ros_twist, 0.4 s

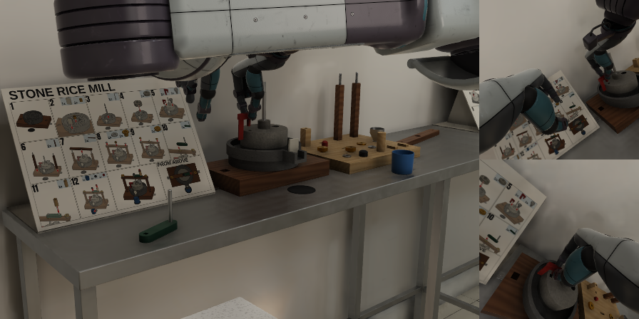R 735 50 180, 16 -10 -98, 98 -6 16, 0, tips 21 45 153, 24 71 154, 9 56 79. L 643 268 230, 39 -17 -91, -89 18 -41, 26, tips 22 -26 153, 22 -91 155, 9 -54 93. Base. Camera -373 957 419, 76 -60 -25, -62 -78 0

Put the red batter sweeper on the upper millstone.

right_twist: {linear: {x: 0.001, y: -0.006, z: -0.006}, angular: {x: 0.04, y: 0.09, z: -0.07}}
right_gripper: {position: 0.000}
right_thumb: {thumb_x: 0.000, thumb_y: 0.000, thumb_z: 0.000}
right_index: {index_x: 0.000, index_y: 0.000, index_z: 0.000}
right_middle: {middle_x: 0.000, middle_y: 0.000, middle_z: 0.000}
left_twist: {linear: {x: 0.000, y: 0.000, z: 0.000}, angular: {x: 0.00, y: 0.00, z: 0.00}}
left_gripper: {position: 0.026}
left_thumb: {thumb_x: 0.000, thumb_y: 0.000, thumb_z: 0.000}
left_index: {index_x: 0.000, index_y: 0.000, index_z: 0.000}
left_middle: {middle_x: 0.000, middle_y: 0.000, middle_z: 0.000}
cmd_vel: {linear: {x: 0.000, y: 0.000}, angular: {z: 0.000}}
